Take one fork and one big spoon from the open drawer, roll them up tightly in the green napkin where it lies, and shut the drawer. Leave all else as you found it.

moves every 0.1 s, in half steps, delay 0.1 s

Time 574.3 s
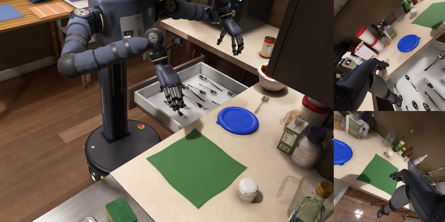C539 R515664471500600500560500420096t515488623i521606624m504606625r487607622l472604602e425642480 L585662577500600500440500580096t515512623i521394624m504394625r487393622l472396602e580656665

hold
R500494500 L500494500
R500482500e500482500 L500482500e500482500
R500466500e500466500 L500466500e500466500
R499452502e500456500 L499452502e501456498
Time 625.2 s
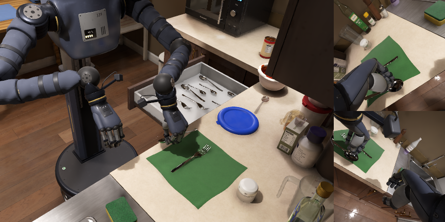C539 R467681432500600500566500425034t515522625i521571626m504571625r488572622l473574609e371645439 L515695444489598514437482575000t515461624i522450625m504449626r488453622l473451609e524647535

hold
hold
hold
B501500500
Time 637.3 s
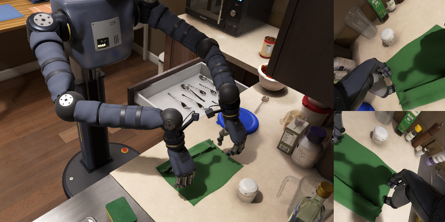C539 R526698408485597517565523427030t515524625i521569625m504569625r488569621l472572609e437647429 L570698442485597517435477573030t515476624i521431625m504431626r487431621l473429609e554643532

R546506457478500482500 L539504466480500480500
R533504467485500487500 L528504475483500486500
R517502483491500491500 L512502487
hold
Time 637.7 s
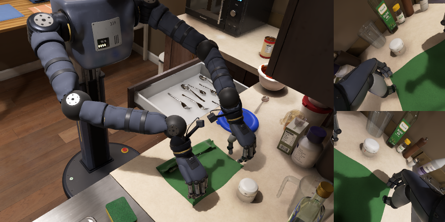C539 R536699398498600502567502426030t515524625i521569625m504569625r488569621l472572609e441647431 L579698434499600501434498575030t515476624i521431625m504431626r487431621l473429609e553645532

hold
L500500500
R500502500 L500504500
R499518494 L502520494498500499500
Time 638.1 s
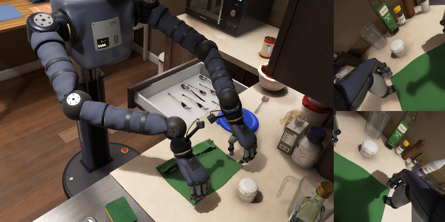C539 R537699397500600500567500425030t515524625i521569625m504569625r488569621l472572609e441647431 L579698433500600500434500575030t515476624i521431625m504431626r487431621l473429609e553645532

R500534490 L504534488
R499538492500502500500 L503538490
R501532496 L502534494500498500500
R498520499 L498520499
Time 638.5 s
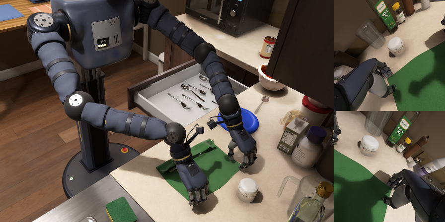C539 R537705395500600500566500425030t515524625i521569625m504569625r488569621l472572609e442649433 L580705431500600500434500575030t515476624i521431625m504431626r487431621l473429609e551648529

hold
hold
hold
Rt501504500i500497500m500496500r500497500l500496500 Lt500497500i500504500m500504500r500503500l500504500
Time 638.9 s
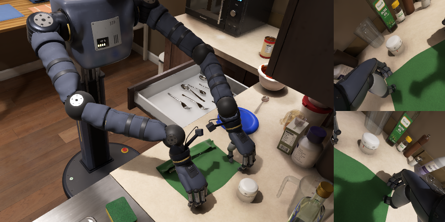C539 R537706395500600500566500425028t515525624i521569625m504569625r488569621l472572609e443650434 L579706431500600499433501575028t515475624i521431625m504431625r487431621l473429609e550649529

Ri500496500m500495500r500496500l500495500 Lt500496500m500505500r500504500l500505500
Rt500505500m500495500l500495500 Li500504500m500505500r500504500l500505500
Rt500504500i500496500m500495500r500496500l500495500 Lt500496500i500505500m500505500r500504500l500505500
Rt500504500i500496500m500495500r500496500l500494500 Lt500496500m500505500r500504500l500505500
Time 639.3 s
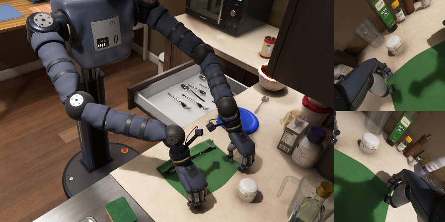C539 R537706395500600500566500425021t515529624i521565625m504564625r488565621l472566609e443650434 L579706431500600499433501575022t515473624i521436625m504437625r487435621l473434609e550649529

Rt500504500m500495500r500496500l500494500 Lt501495500i500505500m500505500r500504500l500505500
Rt500504500i500496500m500495500r500496500l500494500 Lt501495500i500505500m500505500r500504500l500505500
Rt500504500i500496500m500495500r500496500l500494500 Lt501495500i500505500m500505500r500504500l500505500
Rt500505500i500496500m500495500r500496500l500494500 Lt500494500i500505500m500505500r500504500l500505500
